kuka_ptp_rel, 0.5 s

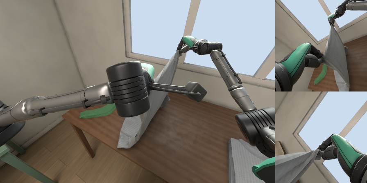R joints 48 40 -14 73 44 -37 -2, 710 -410 1295, 67 1 -74, 74 1 67, 0, tips 17 38 125, 21 52 126, 5 49 126, -12 47 121, -28 49 109. L joints 77 15 -72 127 25 -99 73, 375 -110 1295, 40 -15 -90, -84 32 -43, 0, tips 15 -45 123, 22 -51 126, 4 -48 125, -13 -47 122, -28 -49 110. Torso joints 450. Base. Head -12 38. Camera 85 -18 1522, 77 -16 -62, -21 -98 0

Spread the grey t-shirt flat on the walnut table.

R: PTP_REL {A1 0.14, A2 -0.19, A3 0.29, A4 -0.06, A5 -0.03, A6 -0.24, A7 -0.27}
L: PTP_REL {A1 -2.56, A2 -0.99, A3 1.61, A4 -0.08, A5 -1.91, A6 -1.02, A7 -2.24}
SET_torso({t1 -9.0})
